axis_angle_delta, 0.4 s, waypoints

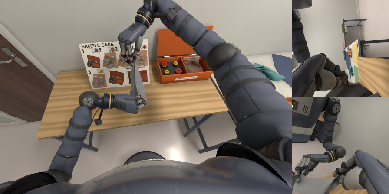R 485 -1 1214, -30 17 -94, -54 78 31, 0, tips 15 44 124, 25 48 125, 6 47 125, -10 43 56, -22 42 51. L 379 -28 1059, 50 -66 -56, 68 70 -22, 0, tips 17 -43 126, 26 -49 125, 6 -45 124, -10 -43 56, -22 -42 51. Base. Head -8 58. Camera 118 -9 1527, 52 -7 -85, -14 -99 0

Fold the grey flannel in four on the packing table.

right position: 0.1 -0.1 0.1; rotation: -0.31 -0.48 -0.82 0.2; thumb: 0.6 3.9 -2.5; index: -0.9 -2.0 -1.1; middle: -0.3 -1.9 -1.4; ring: 0.0 0.0 0.0; little: 0.1 -0.1 0.0
left position: 0.0 0.0 0.0; gripper: 0.1; thumb: 0.5 -4.6 -2.7; index: -1.0 2.2 -1.1; middle: -0.2 1.8 -1.3; ring: 0.0 0.0 0.0; little: 0.1 0.0 0.0
base: 0.0 0.0 0.0
